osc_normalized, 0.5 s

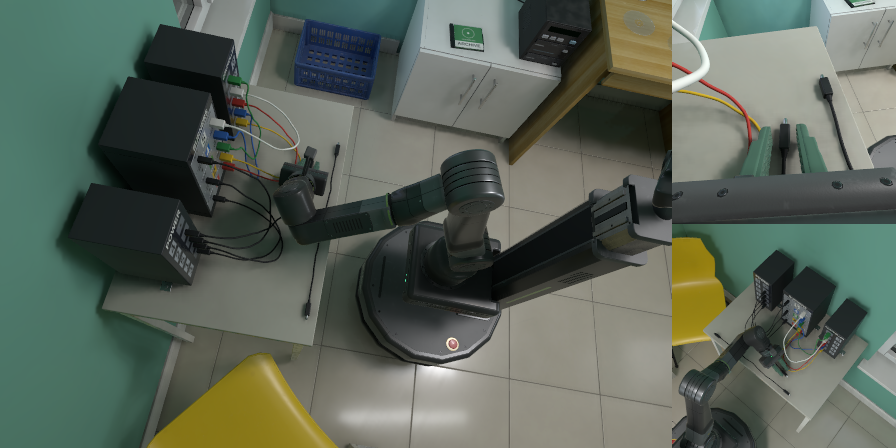R 539 -97 805, -3 -78 -62, -100 4 0, 26. Base. Camera 486 435 1754, -4 -37 -93, -98 -17 11

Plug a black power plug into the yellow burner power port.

[-0.003, -0.004, -0.026, 0.000, 0.000, 0.000, 1.00, 0.000, 0.000, 0.000]
